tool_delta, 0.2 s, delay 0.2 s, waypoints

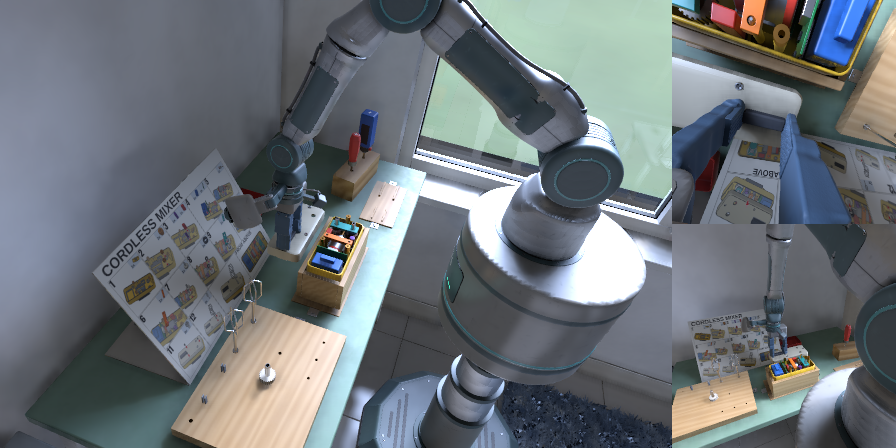R -40 778 805, -1 100 -7, -32 -7 -94, 49. Base. Camera 1661, 7 66 75, 99 -10 0

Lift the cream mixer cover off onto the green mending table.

R499496560500499500490 B500499500
